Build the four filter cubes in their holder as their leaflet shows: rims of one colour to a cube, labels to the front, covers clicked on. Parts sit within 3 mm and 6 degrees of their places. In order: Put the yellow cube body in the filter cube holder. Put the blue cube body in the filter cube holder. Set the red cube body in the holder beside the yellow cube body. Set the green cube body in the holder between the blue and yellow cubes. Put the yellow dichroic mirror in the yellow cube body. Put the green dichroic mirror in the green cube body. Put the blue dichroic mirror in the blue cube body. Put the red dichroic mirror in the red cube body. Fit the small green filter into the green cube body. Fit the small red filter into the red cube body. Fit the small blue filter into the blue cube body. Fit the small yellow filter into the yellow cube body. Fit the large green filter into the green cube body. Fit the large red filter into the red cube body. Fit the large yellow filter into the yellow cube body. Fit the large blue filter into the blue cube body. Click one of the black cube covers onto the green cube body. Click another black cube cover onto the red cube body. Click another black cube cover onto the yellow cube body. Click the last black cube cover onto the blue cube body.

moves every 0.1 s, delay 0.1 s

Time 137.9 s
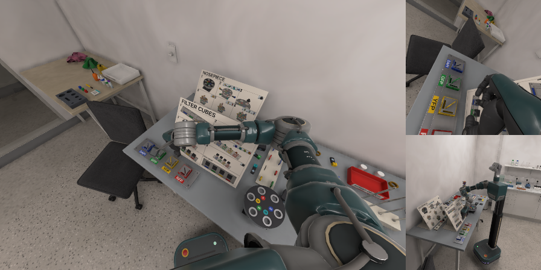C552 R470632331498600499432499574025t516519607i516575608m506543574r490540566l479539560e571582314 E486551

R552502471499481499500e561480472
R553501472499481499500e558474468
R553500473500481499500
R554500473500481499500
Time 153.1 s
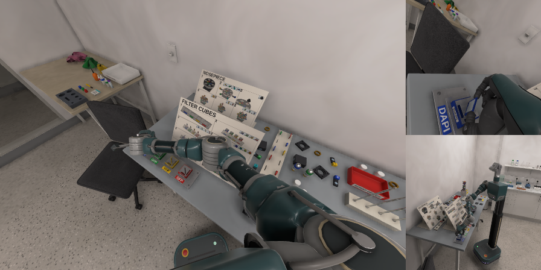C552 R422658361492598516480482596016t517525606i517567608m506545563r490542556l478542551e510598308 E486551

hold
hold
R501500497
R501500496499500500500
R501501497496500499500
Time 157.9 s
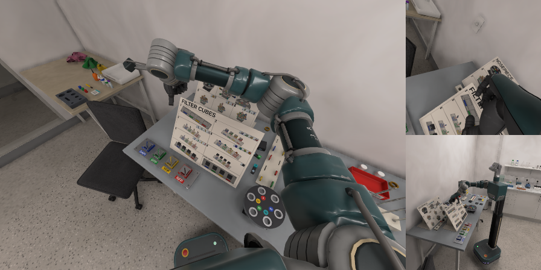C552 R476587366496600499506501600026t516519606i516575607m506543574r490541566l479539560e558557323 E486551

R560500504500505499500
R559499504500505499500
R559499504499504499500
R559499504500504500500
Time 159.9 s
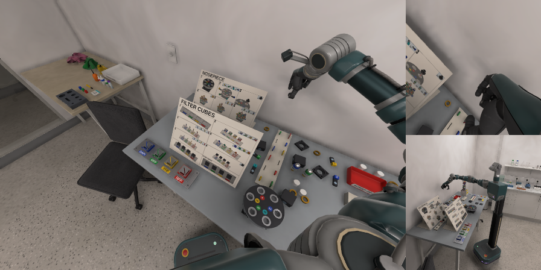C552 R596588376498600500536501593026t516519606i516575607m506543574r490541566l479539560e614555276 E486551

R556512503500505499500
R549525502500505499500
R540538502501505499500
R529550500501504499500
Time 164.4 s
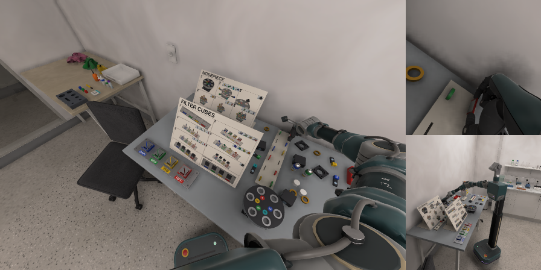C552 R629665378498600500556501583018t517523606i517568608m506543574r490540566l479539560e606575286 E486551

Rt501505499i501494498l501500497
Ri501495498m500500497r500500497
Rt501506498i501493498m500500497r500500497l501501497
Rm500500497r500500497
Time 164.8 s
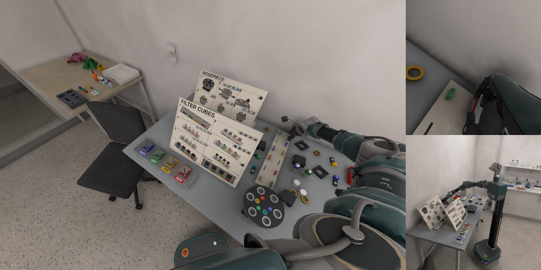C552 R629665378498600500556501583016t517525606i517567607m506544570r490540562l479539556e606575286 E486551

Rt500506498m500500497r500500497l500500498
Rm500500497r500500497l500500498
hold
R499497498m500500497r500501497l500501498
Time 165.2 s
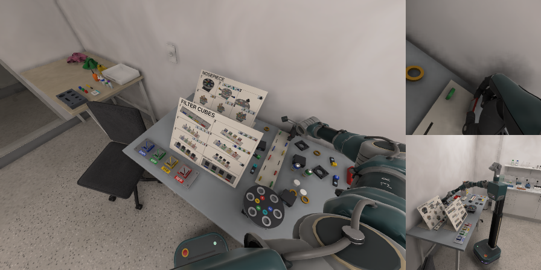C552 R629665378498600500556501583016t517525606i517567608m506544567r490540559l479540554e606575286 E486551

R499489498
R499479498
R498465499501499499500m500501498r499501499l500501499
R498454499501497499500
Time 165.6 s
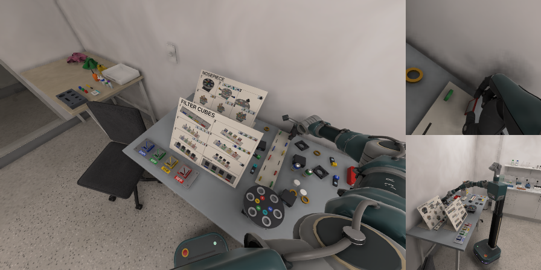C552 R629660378498600501555501583016t517525607i517567608m506544564r490541557l479541552e608571283 E486551

R498445499501496500500
R497441499500496500500r500502499
R496440500501496500500
R494439501501495499500
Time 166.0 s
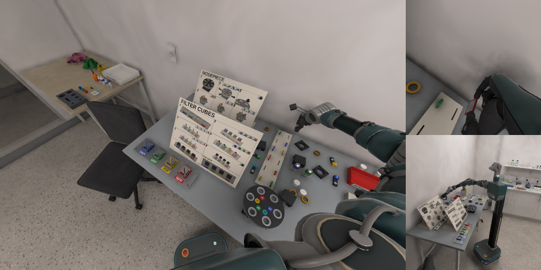C552 R628638379499600502551499586016t517525606i517567608m506545563r490543556l478541551e613562277 E486551

R493439501501495499500
R491439502500496500500
R488441503500496500500
R485442505501495500500
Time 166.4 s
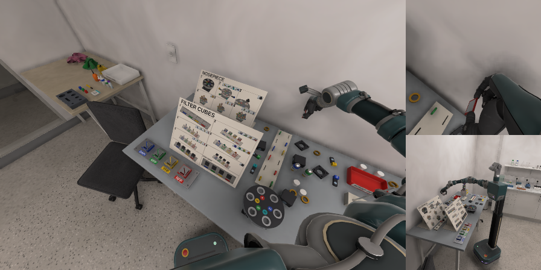C552 R626614380500600503546498589016t517525606i517567608m506545563r490543556l478541551e615558274 E486551

R479444507501495500500
R473448510501496500500
R462459514501496499500
R453471517501495499500e489498524
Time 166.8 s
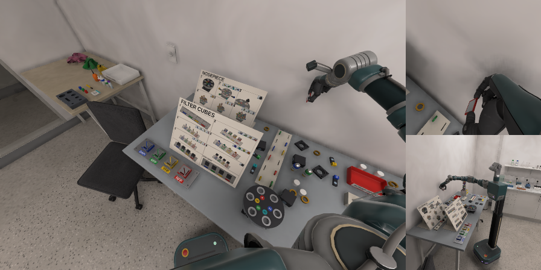C552 R617593384500600504540496592016t517525606i517567608m506545563r490543556l478541551e613557278 E486551

R447485519501495499500e487499526
R444493519501496500500e485499527
R443499518501496500500
R442499516501495500500
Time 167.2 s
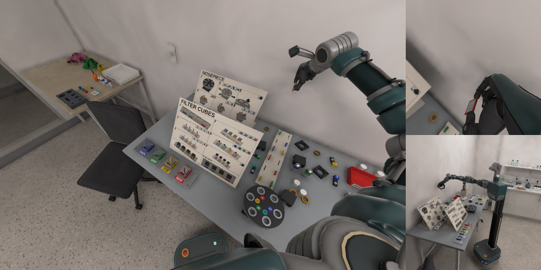C552 R594587392501600506534495594016t517525606i517567608m506545563r490543556l478541551e608556288 E486551

R441500512501495499500
R440499509501496499500
R439499506502496500500
R439499502502495500500
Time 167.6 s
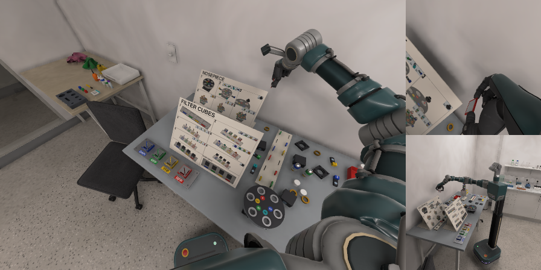C552 R573587397501600507528493596016t517525606i517567608m506545563r490543556l478541551e600558297 E486551

R439499498501495500500e481501520
R440499494501495500500e481499519
R440498489501496500500
R441499484501496500500
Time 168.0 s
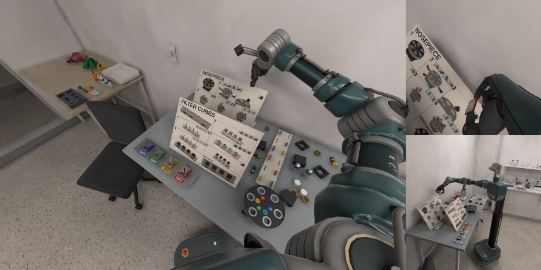C552 R550587396501600509522491597016t517525606i517567608m506545563r490543556l478541551e593558304 E486551

R442499479501495500500
R444499475501495499500
R446499470501495499500e484500512
R449499466501496500500e486500510
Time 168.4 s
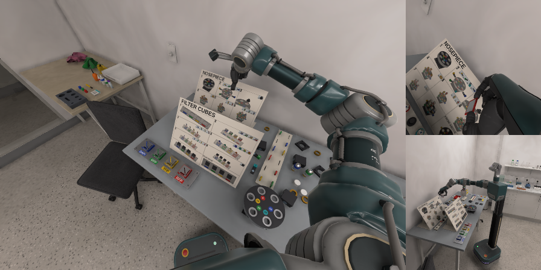C552 R527587388501599510516490598016t517525606i517567608m506545563r490543556l478541551e587559310 E486551

R452499462501496500500e487500509
R454499459501495500500
R457499457501495500500
R459499454501495500500
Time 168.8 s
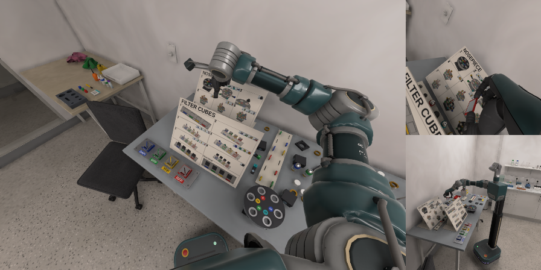C552 R509587373501599512509488599016t517525606i517567608m506545563r490543556l478541551e581559314 E486551

R462499452501495500500
R464499450501495500500e480499510
R466499448500496500500t499505498e477498511
R468501447500496500500e475497511
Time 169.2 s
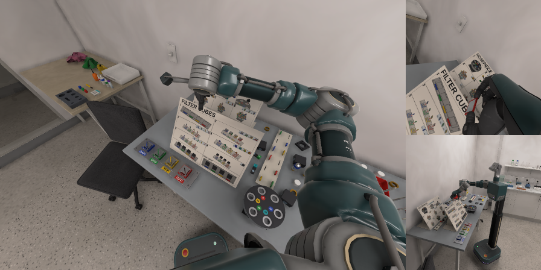C552 R494587355500599514503486599016t517525606i517567608m506545563r490543556l478541551e573559318 E486551

R471508448501495500500e477492510
R474518452501495499500e477484509
R479534459501496499500e478498507
R483544468501496500500e483513505
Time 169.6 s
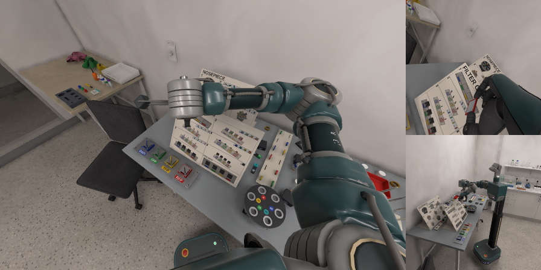C552 R484591335499599516497484599016t517525606i517568608m506545563r490543556l478541551e563556322 E486551

R488556476500495500500
R491557483500495500500
R493557487501495500500
R494559488501495500500e497531494
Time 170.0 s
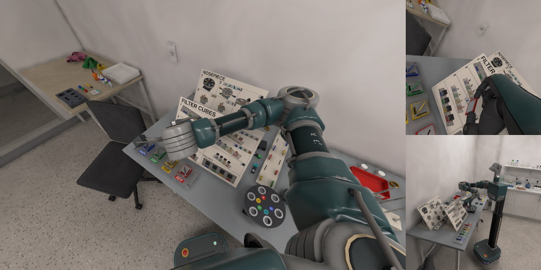C552 R479613327498599516491484598016t517525606i517568608m506545563r490543556l478541551e559568322 E486551

R496559491501495500500e500527493
R497559494501496500500
R498558495501496500500
R498555496502496500500
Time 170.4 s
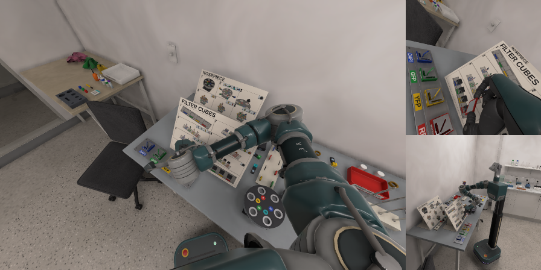C552 R478637324498599517485483597016t517525606i517568608m506545563r490543556l478541551e559581319 E486551

R499546497502496500500
R499535498501497501500
R499519499
R500507499
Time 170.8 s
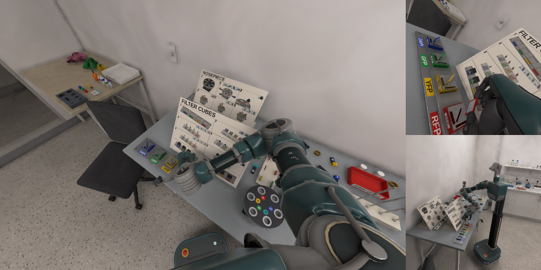C552 R477654323496598518480481596016t517525606i517568608m506545563r490543556l478541551e559589316 E486551

hold
hold
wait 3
R499500500
hold
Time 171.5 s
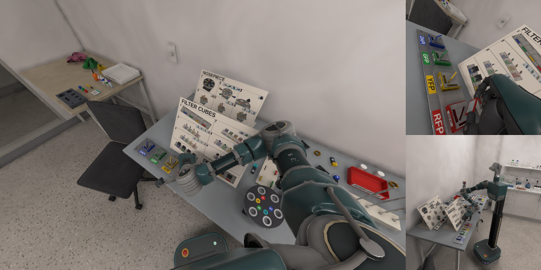C552 R477655324496598518481481596016t517525606i517568608m506545563r490543556l478541551e559589316 E486551

hold
hold
R499501496
R499502494499501501500
R499504494498502502500
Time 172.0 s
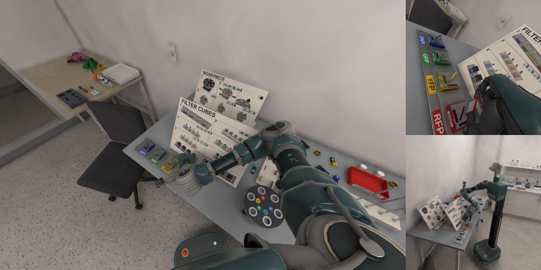C552 R477655323496598518481482596016t517525606i517568608m506545563r490543556l478541551e559589315 E486551

R499505496
R499506497
R499505498499500500500
R499504499
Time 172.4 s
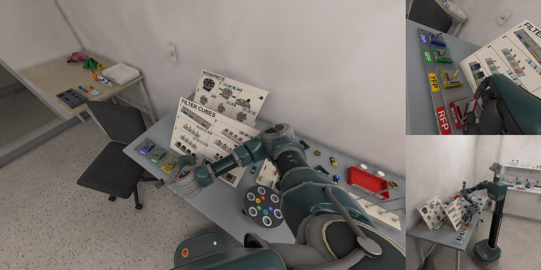C552 R477658322494599516483483597016t517525606i517568608m506545563r490543556l478541551e559591315 E486551

R500503499500500500500
hold
R499501499
R499501499
